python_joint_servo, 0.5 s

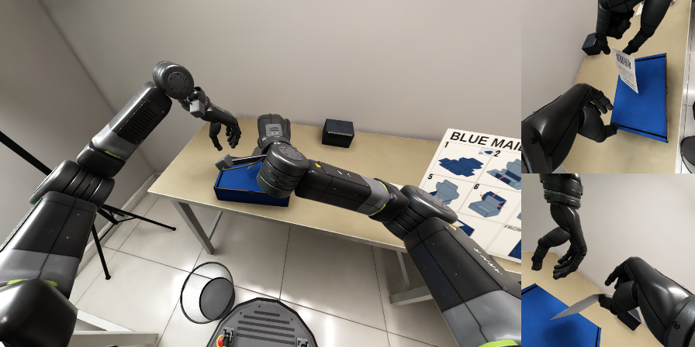R joints 74 14 -69 117 -1 -93 67, 534 46 1016, 63 10 -77, 76 12 64, 12, tips 15 28 124, 15 65 125, 7 44 74, -10 40 66, -22 39 59. L joints 78 38 -49 89 79 -88 -10, 554 172 967, -6 8 -99, -59 80 10, 27, tips 15 -26 124, 21 -68 126, 4 -68 125, -12 -68 122, -28 -70 110. Torso joints 227. Base. Head 6 41. Camera 129 11 1313, 67 8 -74, 11 -99 -1
right.servo_j([1.286, 0.237, -1.200, 2.034, -0.010, -1.616, 1.169])
right.gripper.move(0.012)
right.move_thumb(0.015, 0.028, 0.124)
right.move_index(0.015, 0.065, 0.125)
right.move_middle(0.007, 0.044, 0.074)
right.move_ring(-0.010, 0.040, 0.066)
right.move_little(-0.022, 0.039, 0.059)
left.servo_j([1.367, 0.657, -0.855, 1.546, 1.385, -1.534, -0.180])
left.gripper.move(0.027)
left.move_thumb(0.015, -0.026, 0.124)
left.move_index(0.021, -0.068, 0.126)
left.move_middle(0.004, -0.068, 0.125)
left.move_ring(-0.012, -0.068, 0.122)
left.move_little(-0.028, -0.070, 0.110)
torso.move(0.227)
base.move(0.000, 0.000, 0.000)
head.move(0.111, 0.723)

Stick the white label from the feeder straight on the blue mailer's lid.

right.servo_j([1.284, 0.242, -1.199, 2.034, -0.010, -1.611, 1.169])
left.move_index(0.021, -0.069, 0.125)
left.move_little(-0.028, -0.070, 0.109)
